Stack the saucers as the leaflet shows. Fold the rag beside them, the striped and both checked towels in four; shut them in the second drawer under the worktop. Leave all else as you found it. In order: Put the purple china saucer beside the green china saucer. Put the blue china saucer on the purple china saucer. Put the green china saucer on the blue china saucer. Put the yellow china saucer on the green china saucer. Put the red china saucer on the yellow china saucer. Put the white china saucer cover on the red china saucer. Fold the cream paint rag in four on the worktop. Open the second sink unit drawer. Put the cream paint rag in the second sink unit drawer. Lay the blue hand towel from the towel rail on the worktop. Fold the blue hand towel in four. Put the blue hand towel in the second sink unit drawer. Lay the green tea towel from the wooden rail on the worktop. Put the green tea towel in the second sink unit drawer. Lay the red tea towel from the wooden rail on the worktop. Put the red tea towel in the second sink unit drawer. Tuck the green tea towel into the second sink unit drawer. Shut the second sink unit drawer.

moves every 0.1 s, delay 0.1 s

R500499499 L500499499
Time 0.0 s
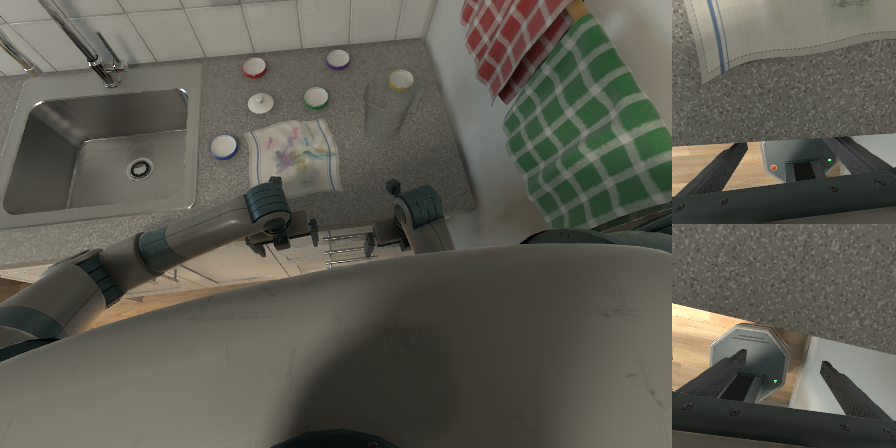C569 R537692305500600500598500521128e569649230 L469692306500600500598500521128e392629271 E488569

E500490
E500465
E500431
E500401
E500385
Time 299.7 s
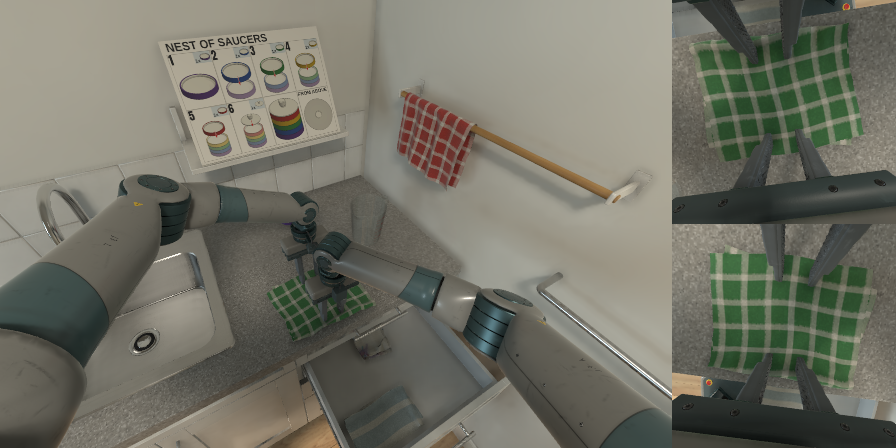C542 R496688362498600504587500549038e567612310 L480688392503600495412500452040e423579343 E510542

hold
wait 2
R500499499501500501503 L501499498
R500501499 L501500498
R501502498500500500497 L501501498
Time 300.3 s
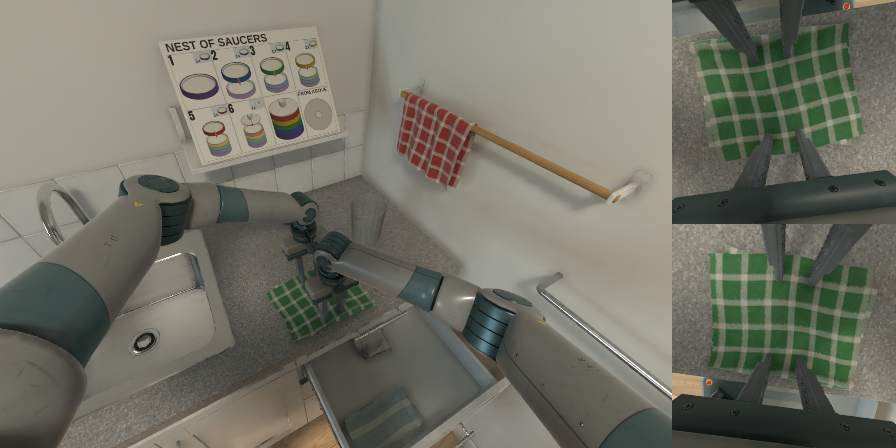C542 R496688362498600505587500549041e568612309 L480688392503600495412500452040e424579343 E510542

R501503498500500500500
R501503499
R501503499 L500501499
R501503499500500500490 L501502499501500500490
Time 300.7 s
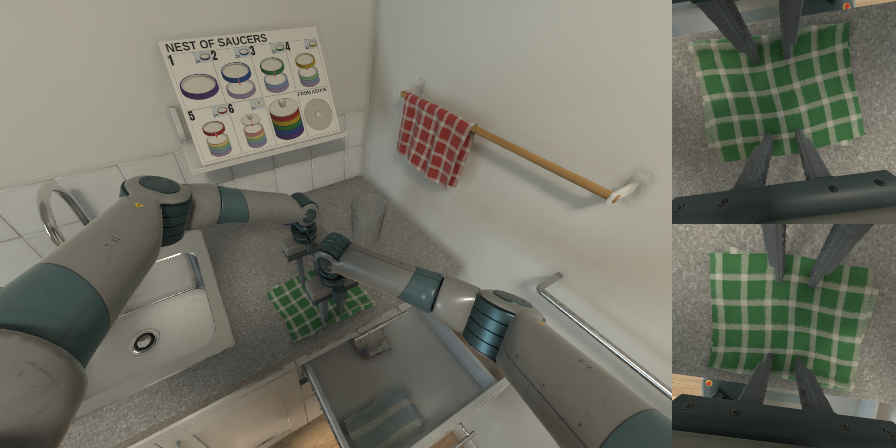C542 R496688362498600505587500549038e567612309 L480688392503600495412500452040e424579343 E510542

R501502499 L501503499501500500490
R501502499500500500497 L501503498500500500490
L500503498500500500496
hold
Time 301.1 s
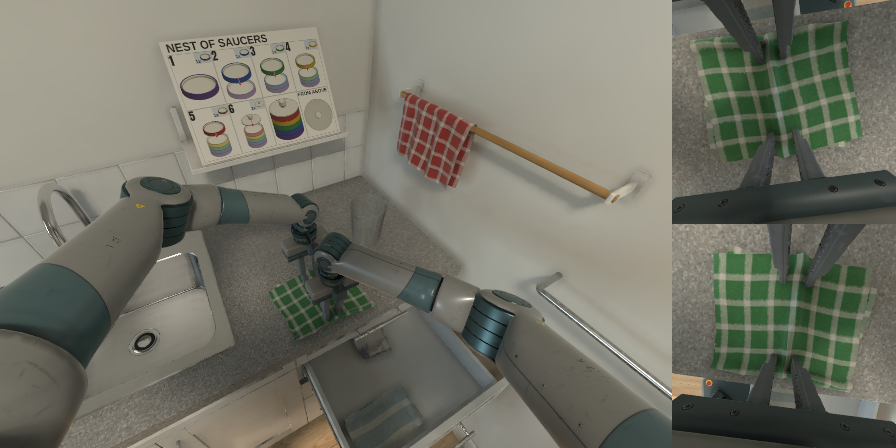C542 R496688362497600505587500549026e567612310 L480689392503600496413501452026e424580344 E510542

hold
R501502499500500500490 L500502498500500500490
R501502499500500500490 L500502498500500500490
R501502499500500500497 L500502498500500500496
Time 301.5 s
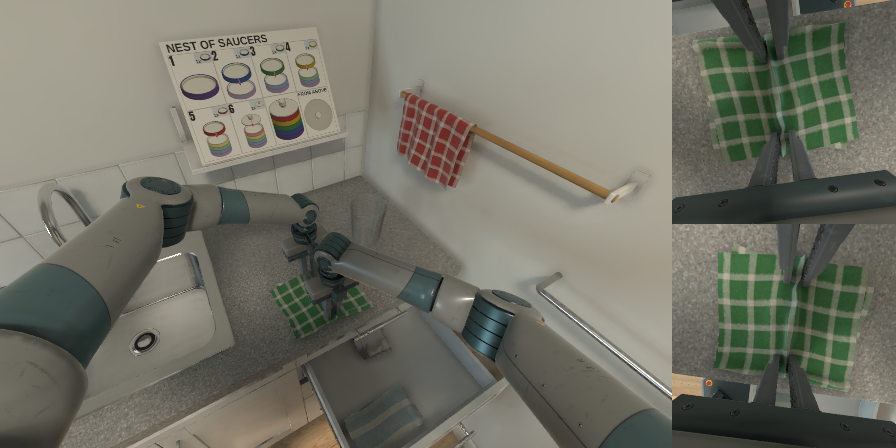C542 R496688362497600505587500549016e567612310 L480689392503600496413501452017e424579344 E510542

hold
hold
L500501499
R501502498500501500493 L500501499500500500493
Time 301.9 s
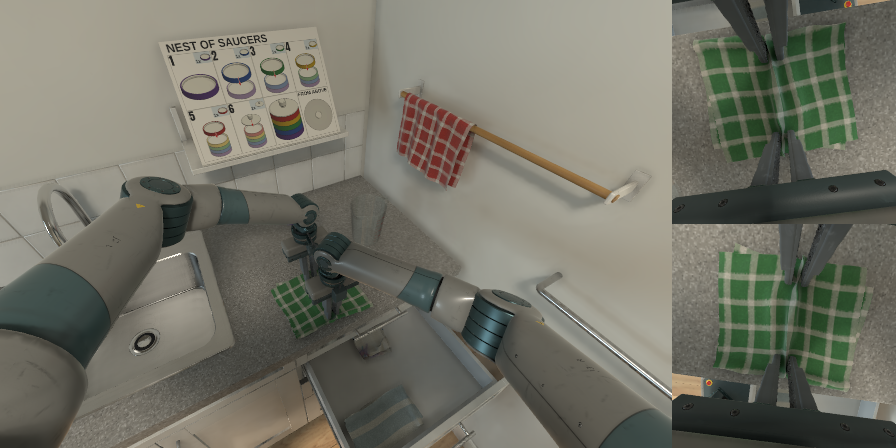C542 R496688362497600505587500549014e567612310 L480689392503600496413501452014e424579344 E510542

R501502498500501500493 L500502499500500500493
hold
R501503498500500500500
hold
L500501498
R501502498
L500502499500500500490
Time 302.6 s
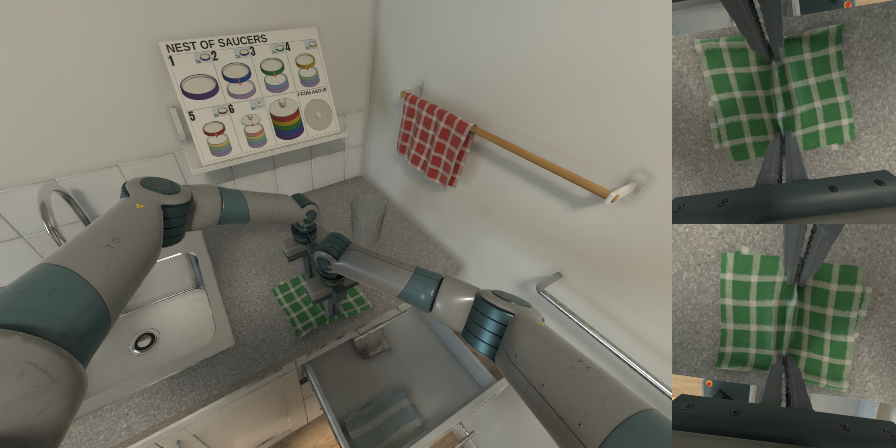C542 R496688363497600505587500548006e567612310 L480689392503600496413501452006e424579344 E510542

hold
hold
R502503498
hold
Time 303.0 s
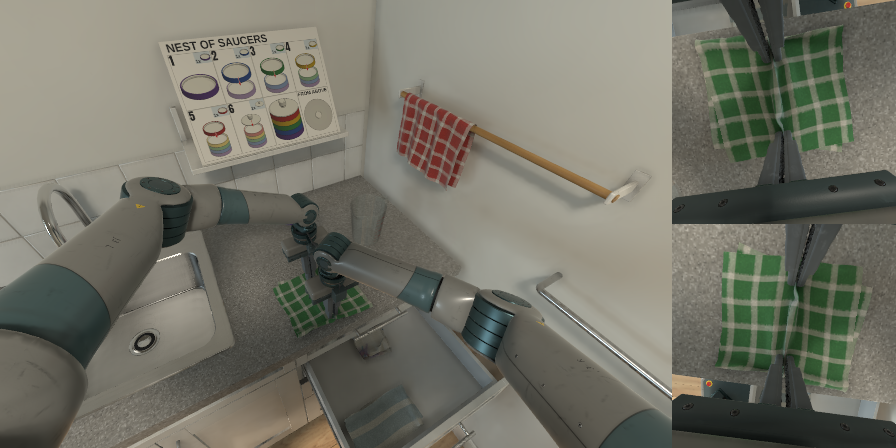C542 R496688363497600505587500548006e567612310 L480689392503600496413501452003e424580344 E510542

hold
L500501499
hold
L500502499
R501502498
hold
hold
R501503498 L499501499
hold
hold
L500502499
hold
R502502498
hold
hold
R501503498
hold
hold
L500501499
hold
L500502499
R501502498
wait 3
R501503498 L500501499
hold
hold
L500502499
R501502498
hold
hold
R501503498
hold
hold
L499501499
hold
R501502498 L500502499
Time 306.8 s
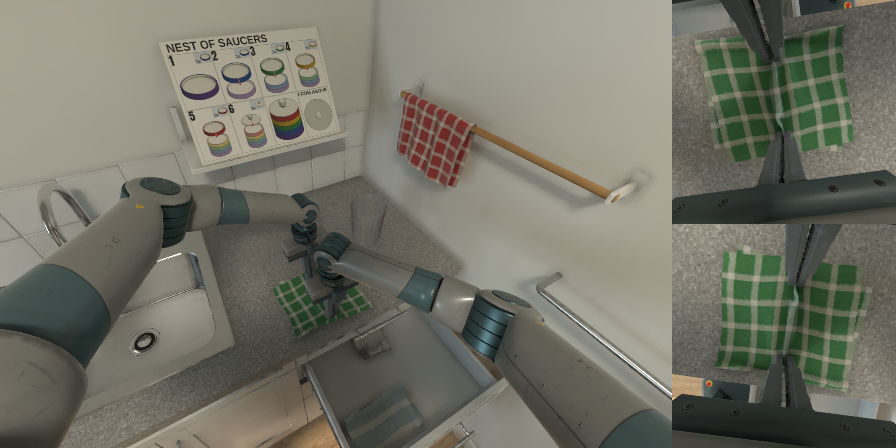C542 R496688362497600505587500548006e567612310 L480689392503600496413501452003e424580343 E510542

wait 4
R502500498 L499499499
R502498498 L499497499
R501494498 L499493499
R501491498 L499490499500500501500
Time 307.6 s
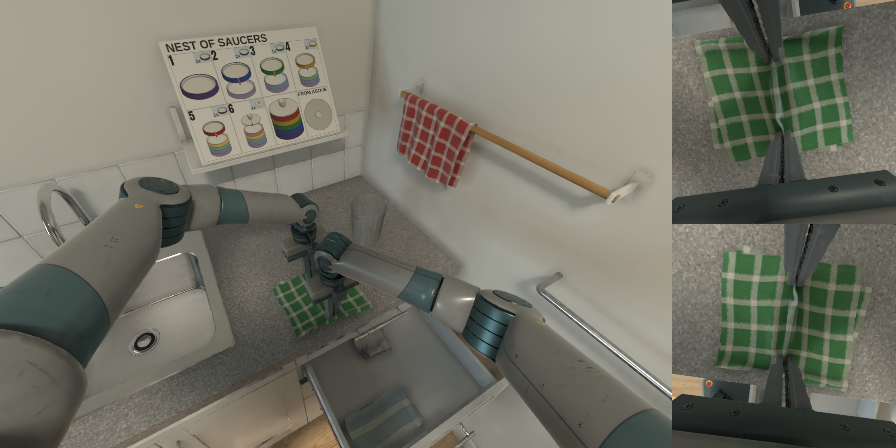C542 R496688362497600505588500548005e567612309 L480688392503600495412501452003e423579343 E510542

R501488498500500500495 L500487499
R501487498 L500486498
R501487498 L500486498
R501488499 L500487499
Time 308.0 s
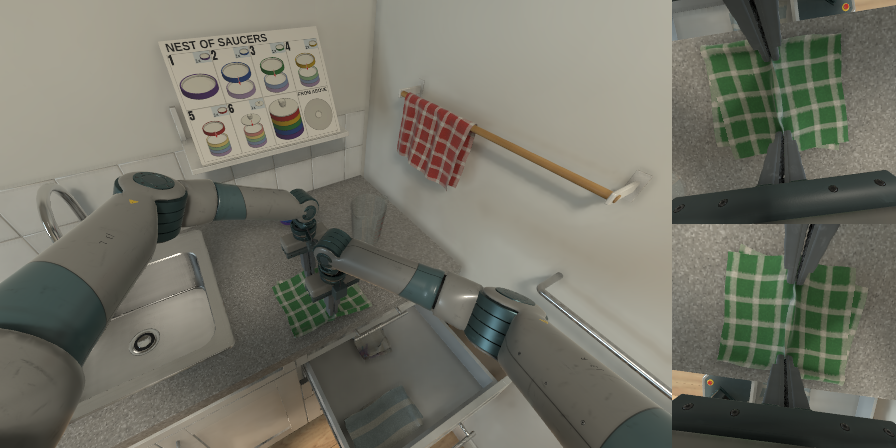C542 R496684362498600505588500548002e568611310 L479684392503600496412500452003e422577343 E510542

R501490499 L500489499
R501492499 L500491499
hold
hold
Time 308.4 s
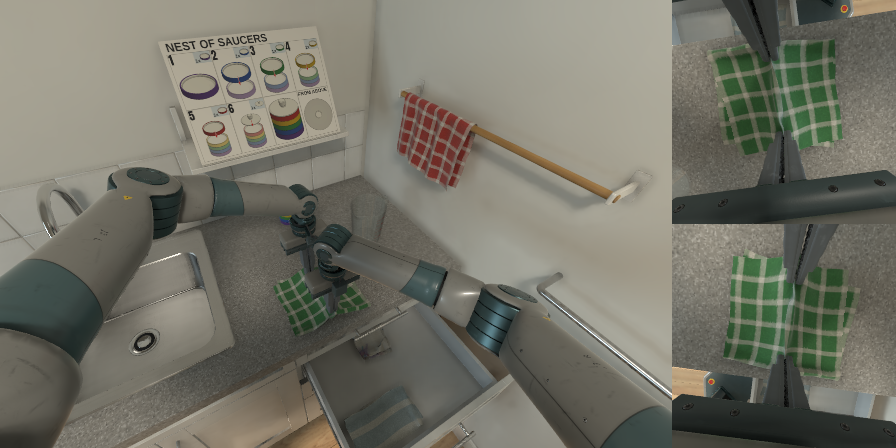C542 R496682362498600505588500548002e569610311 L479681392503600495412500452003e421575343 E510542

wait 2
R501497499 L501497499
R501495499 L501495499
R501492498500499500500 L501492499
R501490498 L501491498
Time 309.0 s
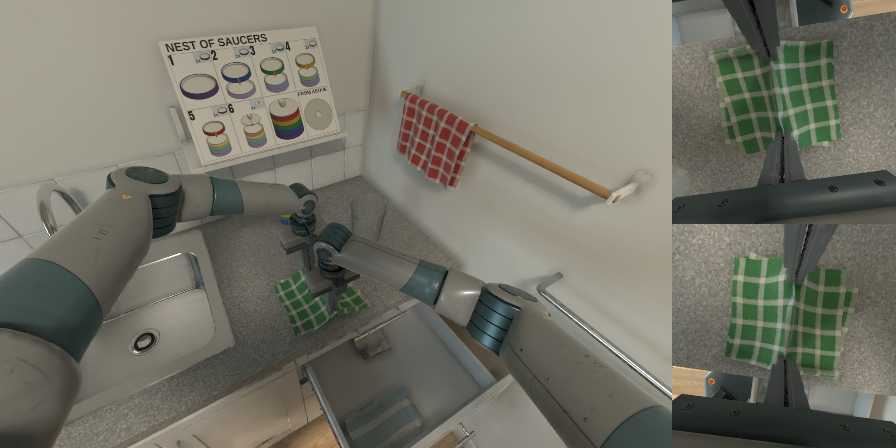C542 R496681362498600505588500548002e569609311 L479680392503600495412500452003e421574344 E510542

R501489498 L501490498
R501489499 L501489498
R501489499 L501489498500500501500
R501489499 L501489499
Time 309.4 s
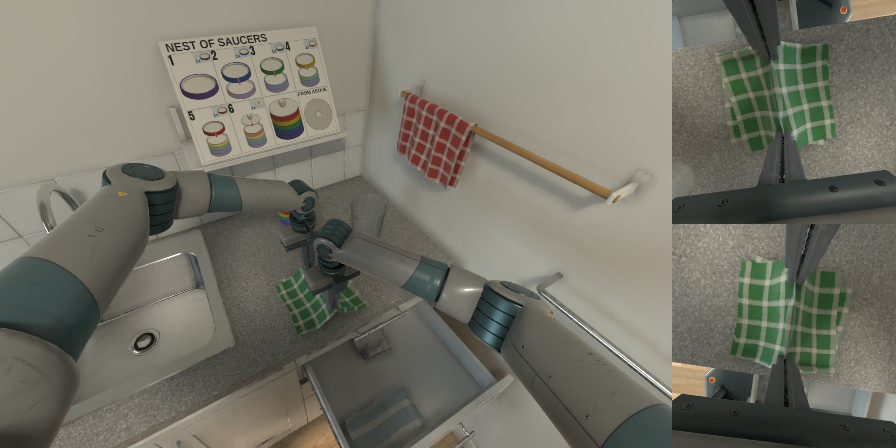C542 R496678362497600505587500549002e569608312 L479678392503600495412500452003e420573344 E510542

R500491499 L501491499
R500493499 L501493499e504495501
R500495499 L501495498
hold
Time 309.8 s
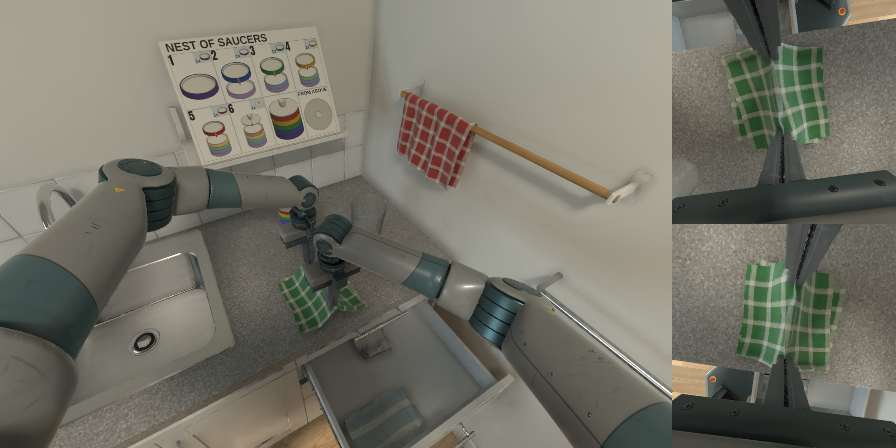C542 R496675362498600504587500549002e569607312 L479675392502600495412499452003e420570344 E510542

R501498498
hold
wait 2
R501494499 L501494499
R501489499 L501488499501499499500
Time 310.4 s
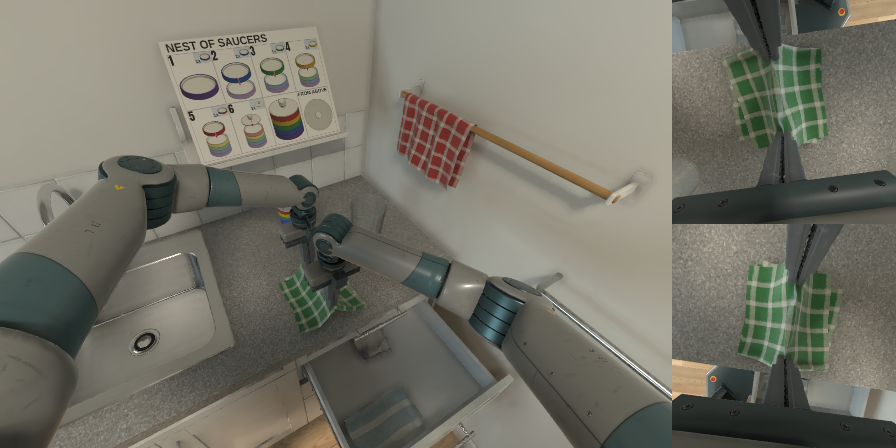C542 R496675362498600504587500549002e570607312 L480675392502600495412499452003e420570344 E510542

R501481499501501499500 L501481499
R501477498 L500476498
R502475498501500498500 L500474498501499498500
R503474498501498498500 L500473496501498497500
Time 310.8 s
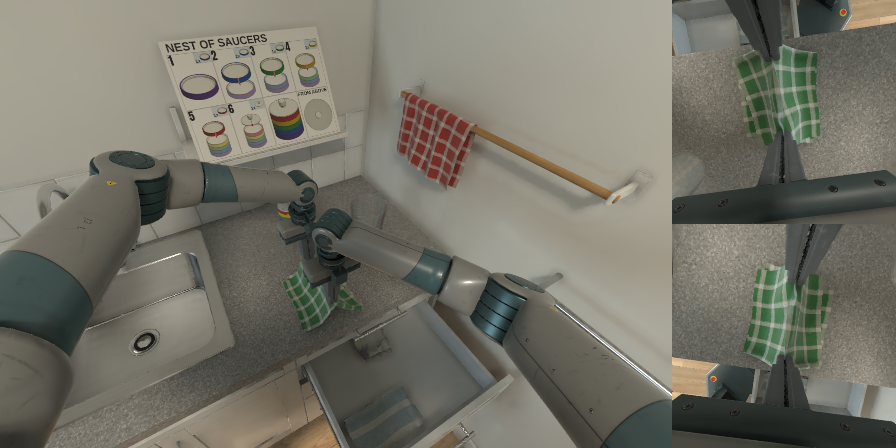C542 R496669362498600505587499548002e570605313 L480669392503600496413501451003e417566344 E510542

R506474499503495495500 L500473495503494495500
R508474500504491493500 L500474493504491493500
R509476500505489492500e503480509 L500476492505490492500e472487492
R509478499505490492500 L499478493505490492500e474488492
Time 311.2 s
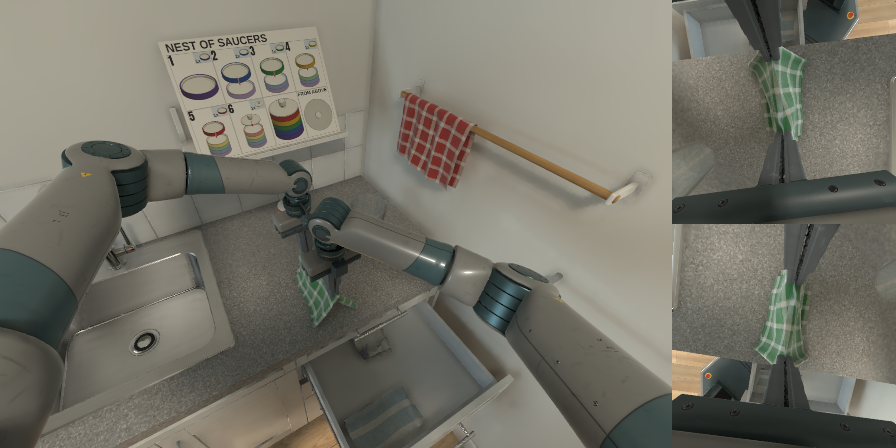C542 R498661362503600509584492554002e571599316 L479661391509600500417508445003e408562342 E510542

R508483499504492493500 L499482494504491493500
R507486499503493495500 L500487495503493495500
R505492499 L501491496
hold
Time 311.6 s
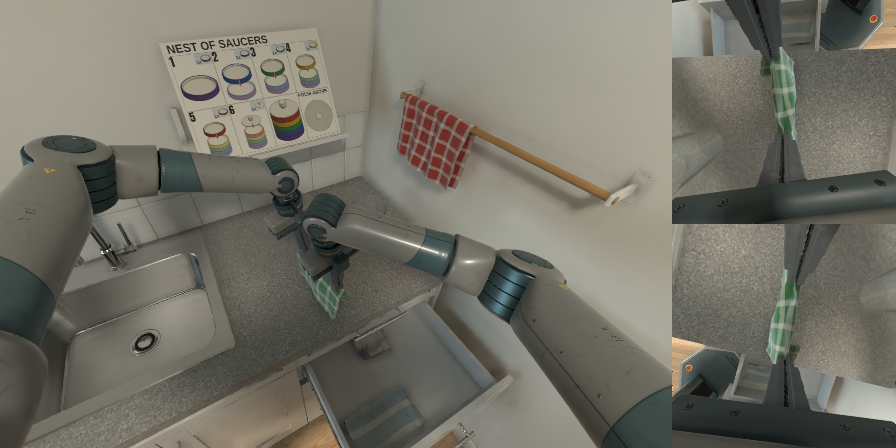C542 R501656362510599514577484561002e572596318 L479656389516598506423517438003e402560340 E510542

hold
R501498499501500500500
hold
hold
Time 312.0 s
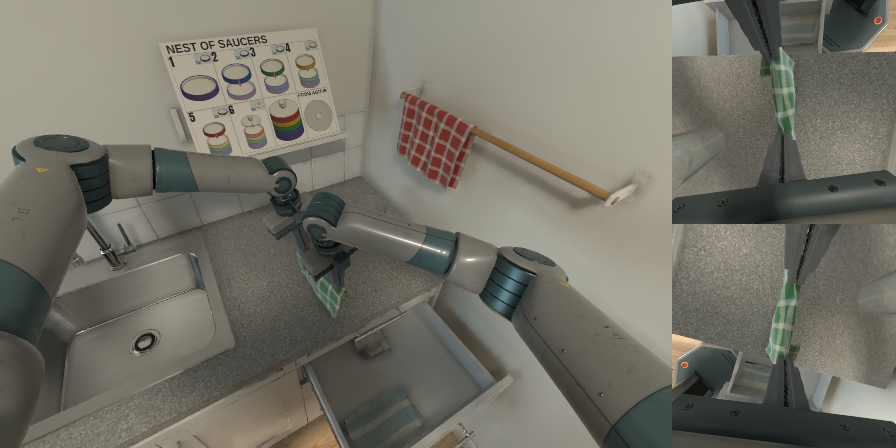C542 R501656362510598515577483562002e572595318 L479656389517598507424517438003e401559340 E510542

hold
hold
L501499499
hold
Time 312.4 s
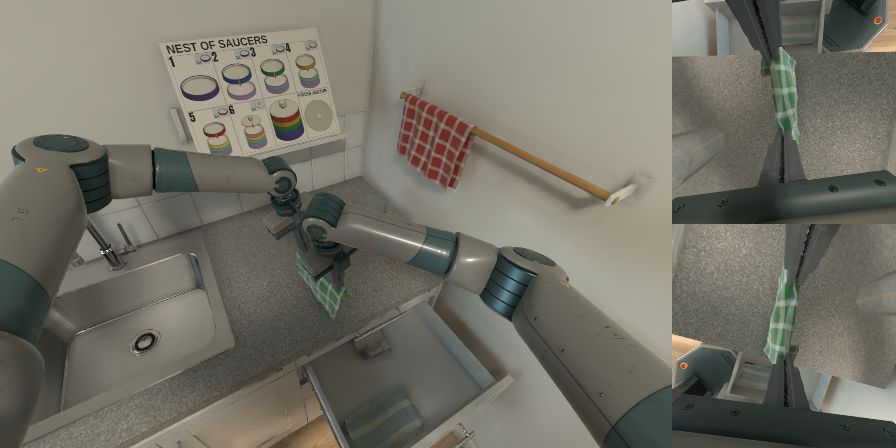C542 R501656362510598515577483562002e572595318 L479656389517598507424517438003e401559340 E510542

hold
hold
R501499498
hold
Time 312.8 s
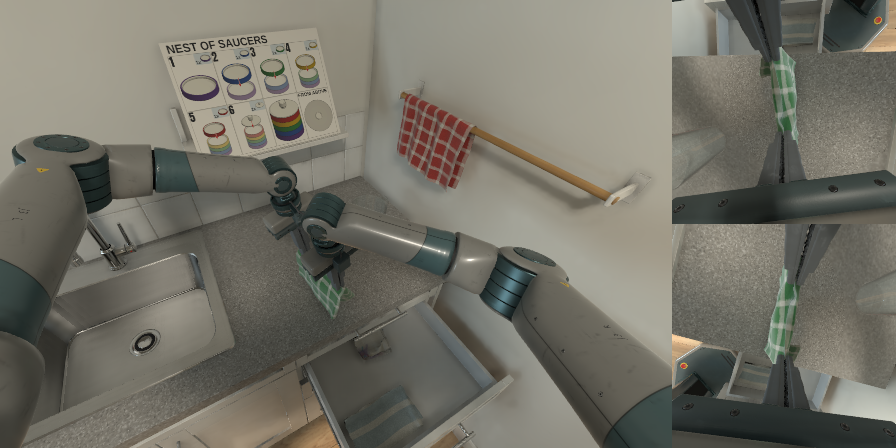C542 R501656362510598515577483562002e572595318 L479656389517598507424517438003e401559340 E510542

hold
hold
hold
hold
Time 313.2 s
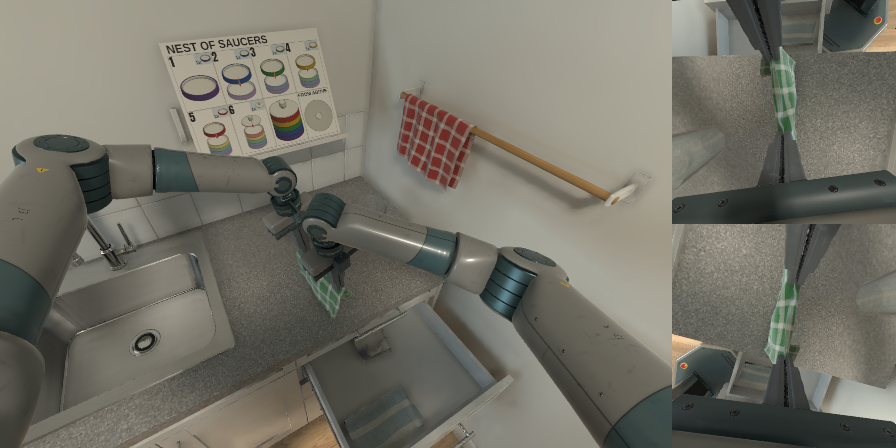C542 R501656362510598515577483562002e572595318 L479656389517598507424517438003e401559340 E510542

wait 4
R505499497502496499500 L503499493502496499500
R510499496503491498500 L505499487504491498500
R516500494505486496500 L507500480506486496500
R520500492506482495500 L508500475507482496500
R523500491507480495500 L509500472507480495500
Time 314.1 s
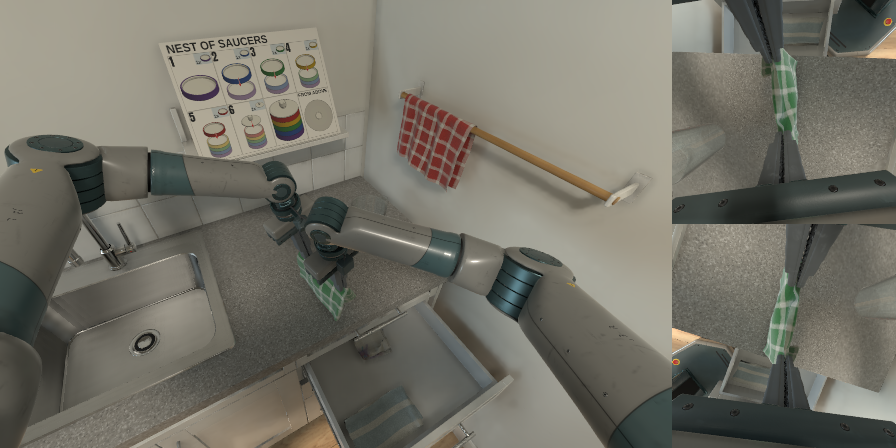C542 R504656361511597520569478569002e577595317 L480656385518597513431522431003e397559338 E510542

R524500491507479495500 L510500470507479495500
R523500491507479495500 L510500470507479494500e492507496
R523500492507478495500 L510500470508479495500
R523500492508479495500 L509501470508479495500
